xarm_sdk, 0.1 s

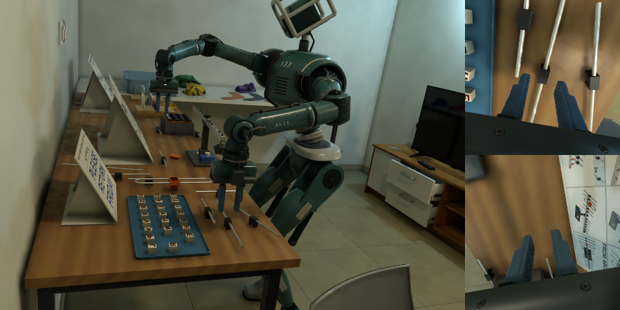R 539 -159 155, 0 -1 -100, 100 -1 0, 23. L 463 568 62, 1 0 -100, -100 3 -1, 33. Base. Camera 797 1496 509, -32 -90 -30, -95 30 11
right.set_servo_cartesian([538.5, -159.4, 154.6, 179.8, 0.6, 89.2])
right.set_gripper_position(181)
left.set_servo_cartesian([463.5, 567.9, 61.7, -179.5, 0.3, -91.6])
left.set_gripper_position(251)
base.move(0.0, 0.0, 0.0)

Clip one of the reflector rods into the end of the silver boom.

right.set_servo_cartesian([538.8, -159.4, 154.4, 179.8, 0.6, 89.2])
left.set_servo_cartesian([461.8, 569.0, 39.7, -179.5, 0.3, -91.6])
base.move(0.0, 0.1, 0.0)
